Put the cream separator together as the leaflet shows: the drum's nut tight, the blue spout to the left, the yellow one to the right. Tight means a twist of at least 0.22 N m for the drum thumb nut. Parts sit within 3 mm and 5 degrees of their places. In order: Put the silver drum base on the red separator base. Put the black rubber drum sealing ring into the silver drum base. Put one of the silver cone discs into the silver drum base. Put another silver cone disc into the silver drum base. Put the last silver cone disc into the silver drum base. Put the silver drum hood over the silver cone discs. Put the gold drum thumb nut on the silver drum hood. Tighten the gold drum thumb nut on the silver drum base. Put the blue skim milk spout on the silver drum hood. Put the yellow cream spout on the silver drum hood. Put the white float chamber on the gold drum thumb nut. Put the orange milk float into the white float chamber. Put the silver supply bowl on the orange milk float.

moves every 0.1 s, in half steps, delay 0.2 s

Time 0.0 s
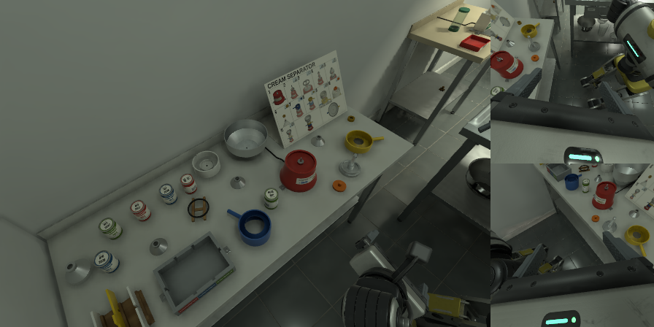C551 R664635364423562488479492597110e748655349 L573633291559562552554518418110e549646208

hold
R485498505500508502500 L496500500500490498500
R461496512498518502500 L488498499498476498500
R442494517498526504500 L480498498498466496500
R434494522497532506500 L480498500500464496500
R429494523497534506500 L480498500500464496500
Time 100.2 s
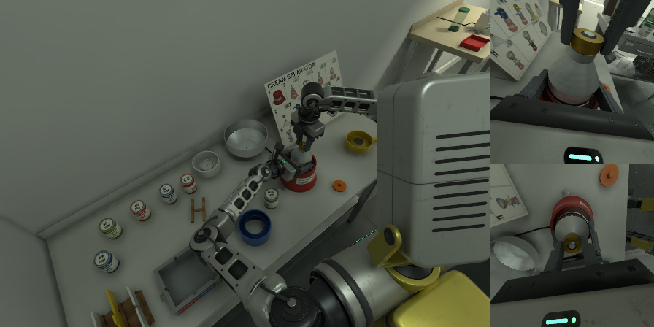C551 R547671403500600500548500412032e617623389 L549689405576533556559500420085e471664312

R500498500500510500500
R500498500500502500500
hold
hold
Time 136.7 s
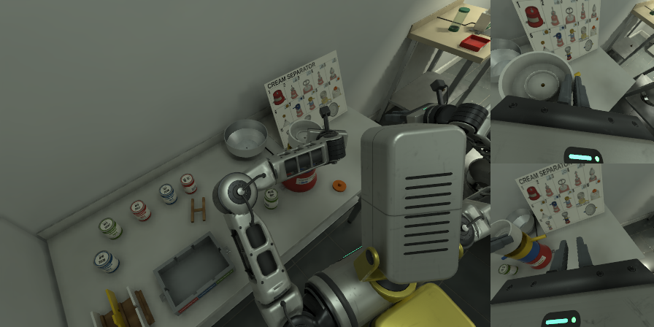C551 R613642407463557573589500545018e687654346 L560654405513554583599500485005e492617321

L500518500
L500522500
L500520500
L500514500
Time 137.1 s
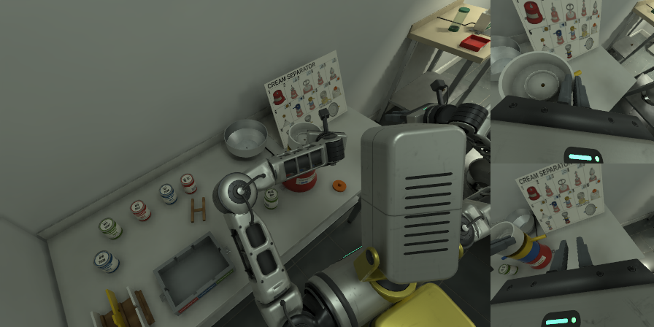C551 R613642407463557573589500545018e687654346 L560657405513555582599499485005e492618322

L500510500
L500510498
hold
hold
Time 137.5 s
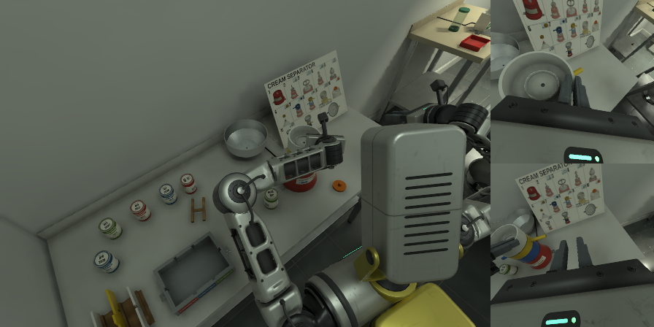C551 R613642407463557573589500545018e687654346 L560660405513555582599499485005e492620323

hold
L498502500500498500515
hold
L500500500500500500500
hold
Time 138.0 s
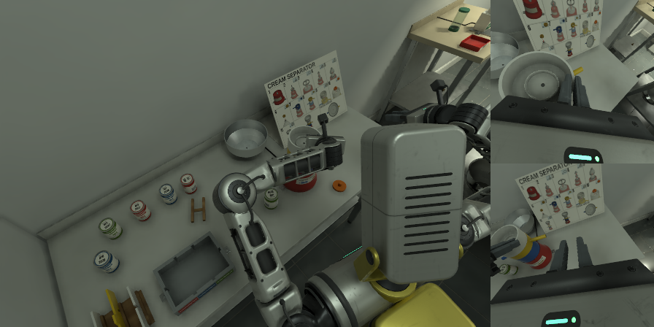C551 R613642407463557573589500545018e687654346 L560661405513555583599499485010e491620323

hold
hold
L500476500
L502454498500502500500
L518464484500512500500
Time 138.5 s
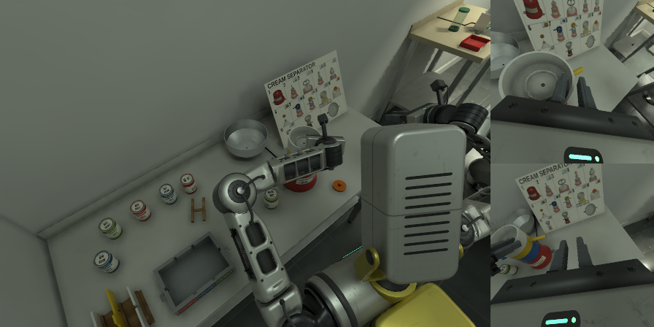C551 R613642407463557573589500545018e687654346 L560661405513555583599499485020e491620323

L535494469498520500500e495492491
L544536462498524500500
L544572462498526502500
L540588464498526502500
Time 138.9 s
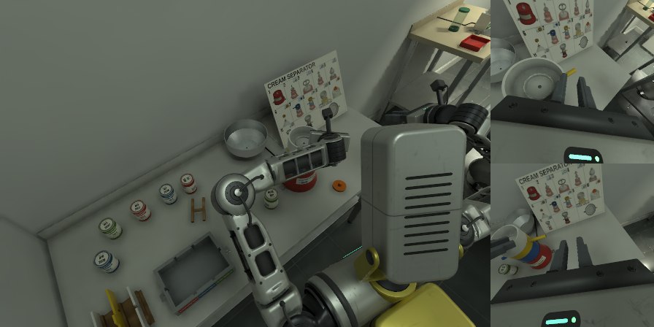C551 R613642407463557573589500545018e687654346 L564654401520555581597499477020e491617321

L540590464500526500500e492546521
L539592466500526500500e494550522
L537590467498526500500e496554522
L535586471498526500500e498556520
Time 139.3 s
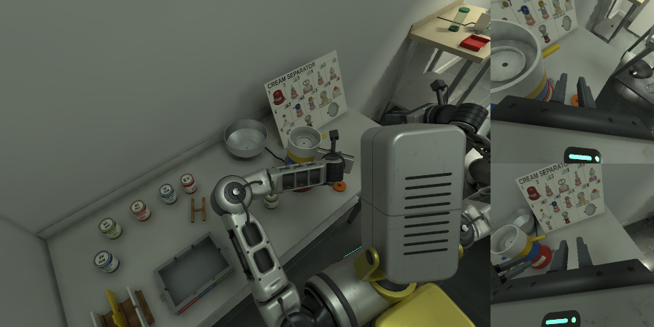C551 R613642407463557573589500545018e687654346 L573672393534556575591500459020e489626325

L531578475500522502500
L522564484500516502500
L513546493498512500500
L506524499
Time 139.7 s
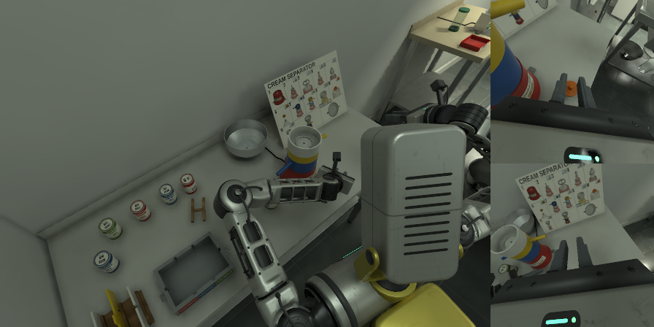C551 R613642407463557573589500545018e687654346 L581691386547557567582500442020e489638330

L502508500500502500500
hold
hold
hold
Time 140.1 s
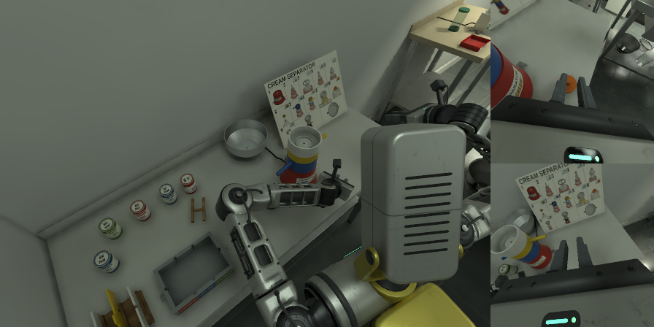C551 R613642407463557573589500545018e687654346 L583698386551557564578499438020e489643331

hold
hold
L500500500500500500523
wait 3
L502512504
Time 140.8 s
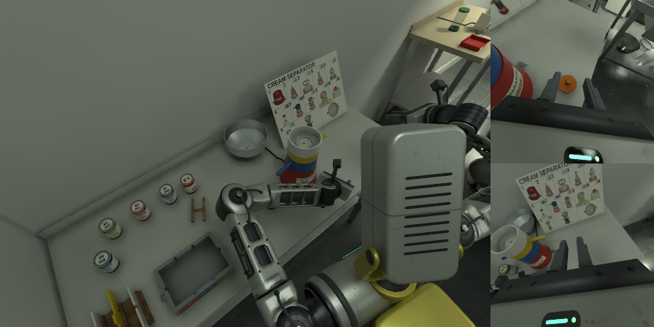C551 R613642407463557573589500545018e687654346 L583698385551557564578500438043e489643331

L507532513e511522509
L512548519e521536514
Re498504504 L514554521e521544516
L512550519
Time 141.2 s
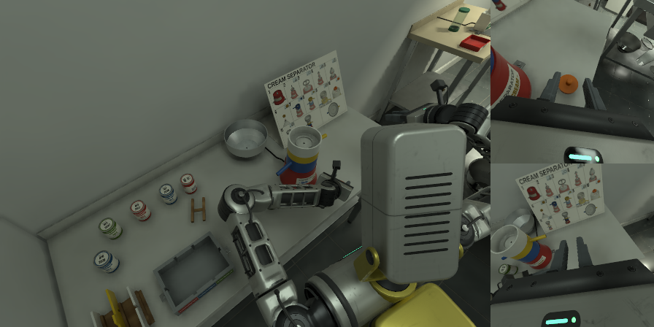C551 R613642407463557573589500545018e687654346 L584702387551557564578500438043e490646332

L509538515
L505522509
L504510502
hold
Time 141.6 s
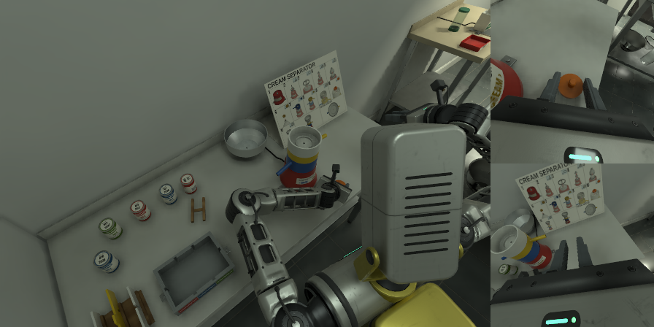C551 R613642407463557573589500545018e687655346 L586712391551557564578500438043e494654334

hold
hold
L500498500500500500460
L500498500500500500460
L500500500500500500460
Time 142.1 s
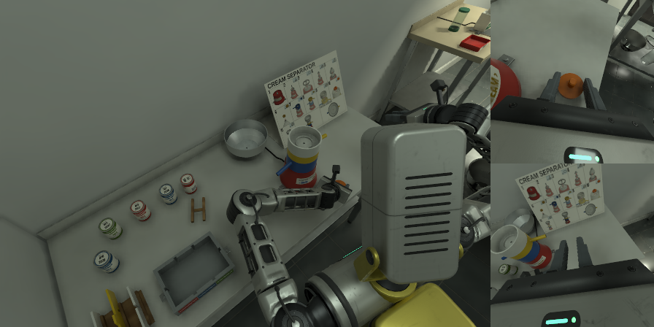C551 R613642407463557573589500545018e687655346 L587713391551557564578500438043e495656334

L498500500500500500487
hold
L500500500
L502486500
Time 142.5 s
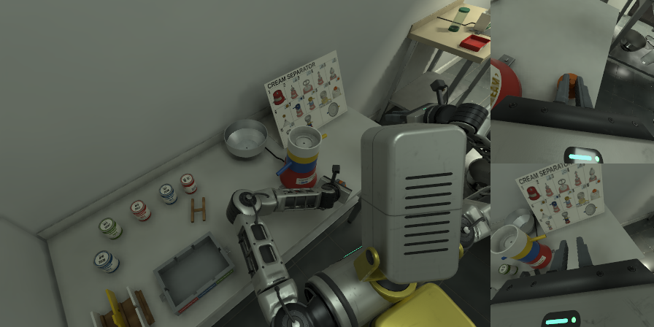C551 R613642407463557573589500545018e687655346 L587712391551557564578500438012e494656334

L502462500502500502500
L498436500502496502500e504442498
L498414502500490500500e509424495
L498402502498484500500e511424491
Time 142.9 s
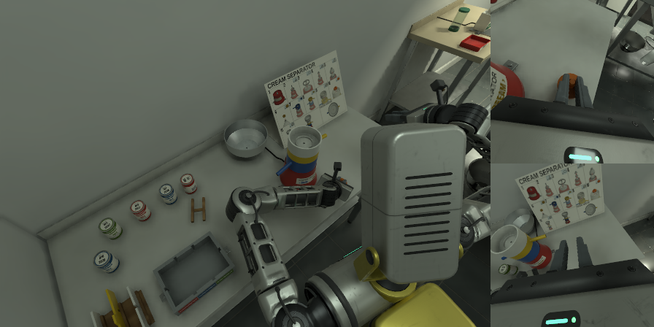C551 R613642407463557573589500545018e687655346 L587707391550557565579501438012e494653334

L496400502500484500500e511428487
L494398503500484500500e512428483
L494398503500484500500e512430479
L491398505500484500500e512434477
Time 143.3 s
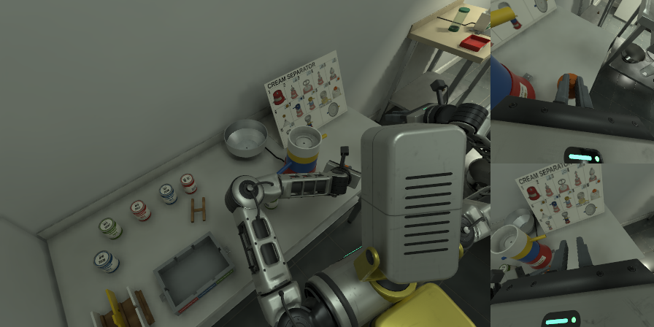C551 R613642407463557573589500545018e687655346 L586685392543557570585500447012e496636332

L489398507500482500500e510440475
L483398508500482500500e509446473
L479400510500484500500e505454472
L460422518500484500500e492468477
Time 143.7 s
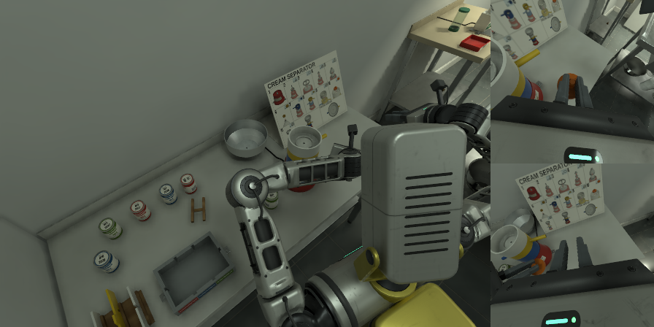C551 R613642407463557573589500545018e687655346 L584662393533558575591500459012e498621327

L435458528502484500500
L414486536502484500500
L404500535500482500500
L405500531500484500500
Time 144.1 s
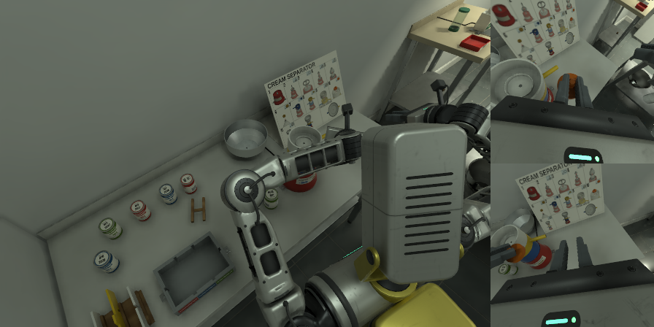C551 R613642407463557573589500545018e687655346 L572648398524557579596501471012e496614322

L411494524500486500500
L428498517500488500500
L451510511500490500500
L473514508
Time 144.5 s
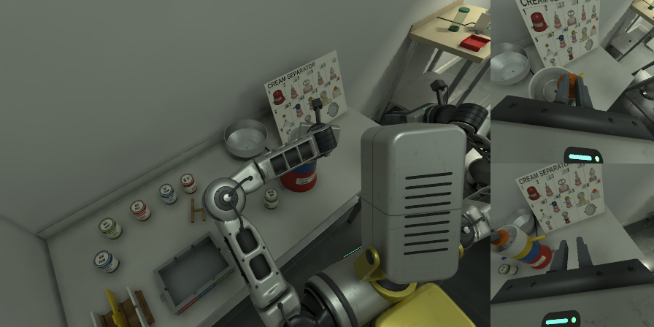C551 R613642407463557573589500545018e687655346 L552648404515557581598500482012e486617318

hold
hold
hold
hold
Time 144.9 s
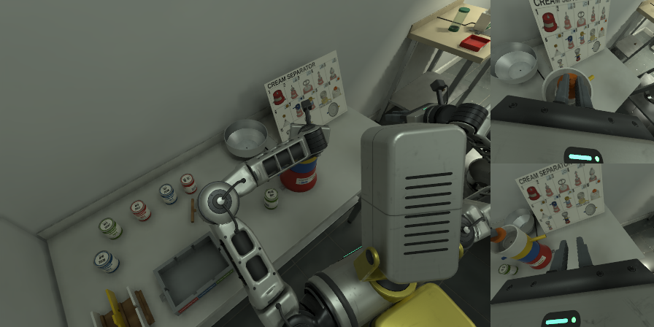C551 R613642407463557573589500545018e687655346 L547650405512557581599500485012e483618317

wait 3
L500506500e502496498
L498514500
L498526500
L498536500
L500534500
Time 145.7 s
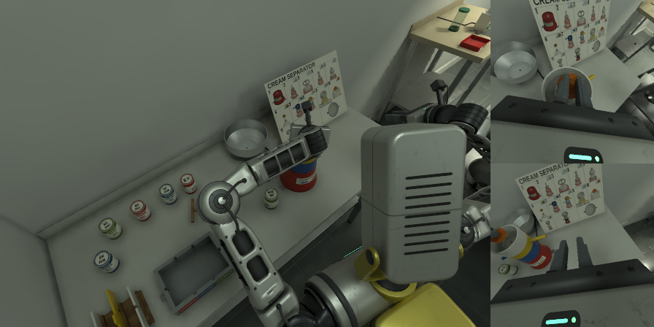C551 R613642407463557573589500545018e687655346 L547651405512557581599500485012e483618317

L500528500
L500520500
L500514500
L500512500
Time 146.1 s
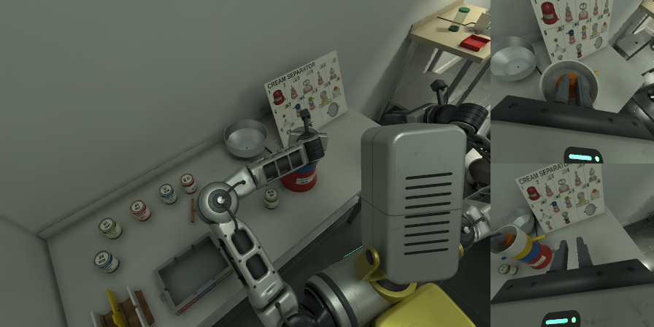C551 R613642407463557573589500545018e687655346 L547658405512557581599500485012e482621318

L500510500
L500506500
hold
hold
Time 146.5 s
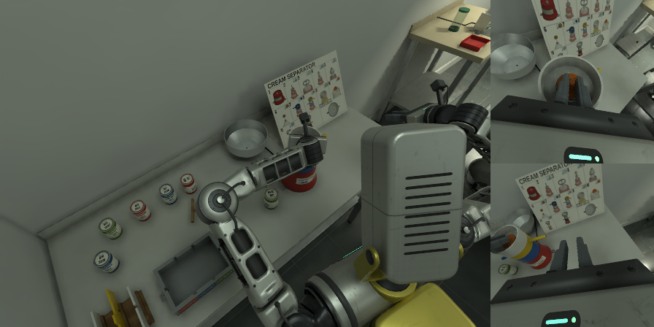C551 R613642407463557573589500545018e687655346 L547661405512557581599500485012e481622319

L500502500500500500521
hold
hold
hold
hold
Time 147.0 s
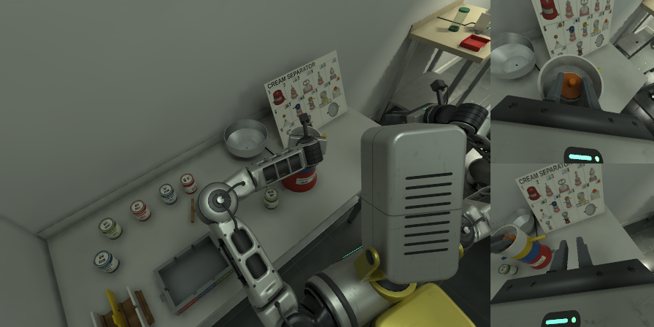C551 R613642407463557573589500545018e687655346 L547661405512557581599500485033e481623319

hold
L500474500
L496452502500498500500e507474489
L471452511500494500500
L443464525500490498500
L423490533502486496500
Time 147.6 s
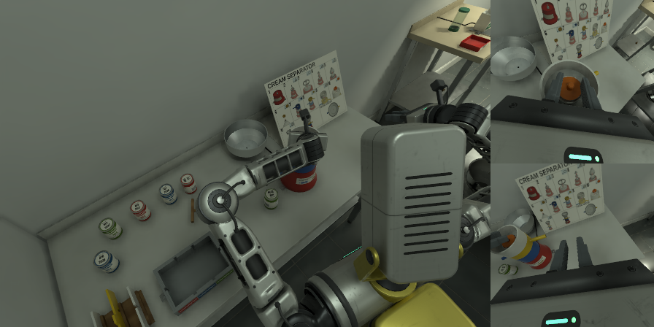C551 R613642407463557573589500545018e687655346 L546656405512557581599500486033e482620318

L412516536502484496500
L410528538502482498500
L410530538502482498500
L410530536502482496500e480522496
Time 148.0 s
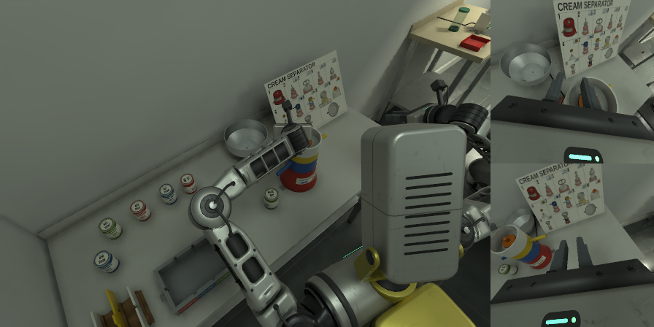C551 R613642407463557573589500545018e687655346 L531653412505556583600498495033e477622315

L408528536502482496500e484520496
L408524537502482498500e486524499
L408524537502482498500e490526503
L408522537504482496500e492524503
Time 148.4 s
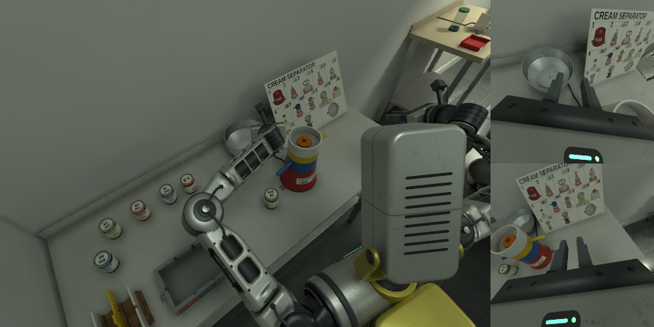C551 R613642407463557573589500545018e687655346 L511660420495555583600496509033e473627315

L410522536504482496500
L410528536504482498500
L414534536504484498500
L427544531502484498500
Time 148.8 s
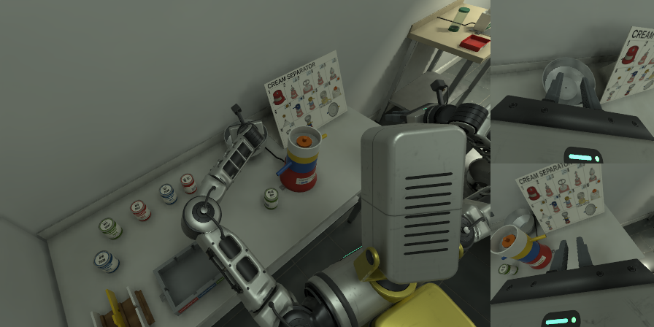C551 R613642407463557573589500545018e687655346 L490665428485553583597493522033e471633316

L444550523502486498500
L468550515502490498500
L485542507502492498500
L496524502
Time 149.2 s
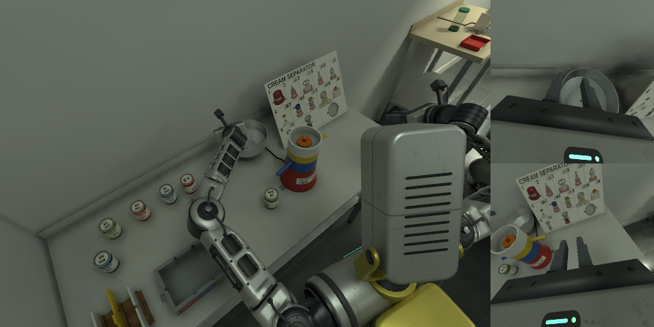C551 R613642407463557573589500545018e687655346 L474674435476552582594491534033e472641320

hold
hold
hold
hold
hold
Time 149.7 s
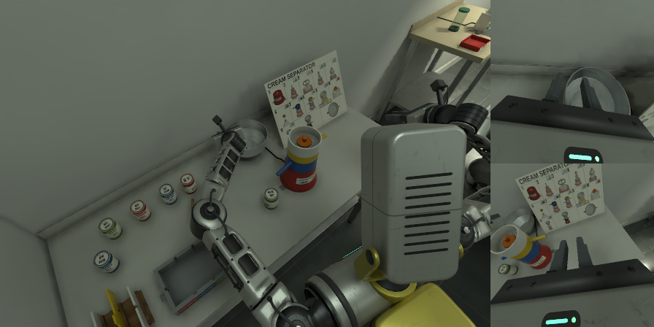C551 R613642407463557573589500545018e687655346 L472680436473551581592490537033e473644321

hold
L495520512500500500496
L490540521
L494556520
L497556512
L500546504e507522507
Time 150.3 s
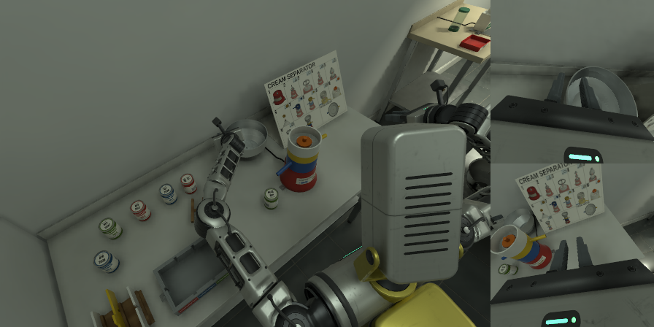C551 R613642407463557573589500545018e687655346 L471686439473552581592490537029e475647323

L502532502e506512505
L504518500e504504502
hold
hold
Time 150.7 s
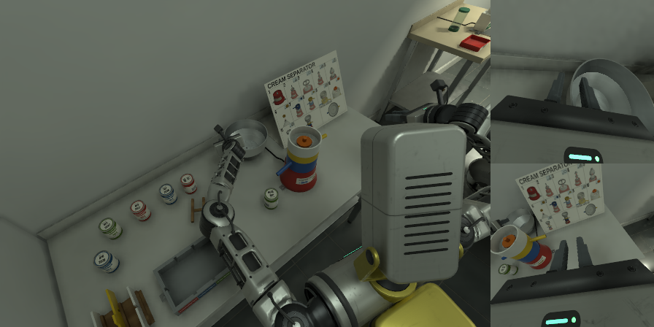C551 R613642407463557573589500545018e687655346 L471695440473551581593490537029e477653325

hold
L498500500500500500470
hold
hold
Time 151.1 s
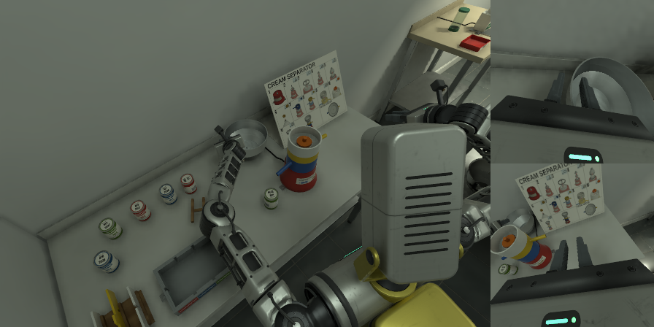C551 R613642407463557573589500545018e687655346 L471695440473551581593490537029e477653325

hold
L500496500
L500474500500502500500
L500446500502504500500
L504418500502508498500
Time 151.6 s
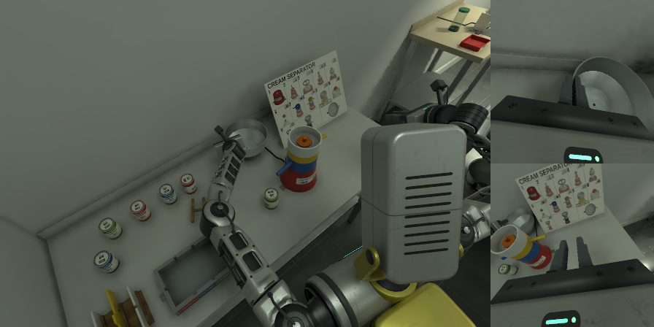C551 R613642407463557573589500545018e687655346 L471695440473551581593491537003e477653325

L508402499502512496500
L508394497502512496500
L511394495502512498500
L516396496502514498500
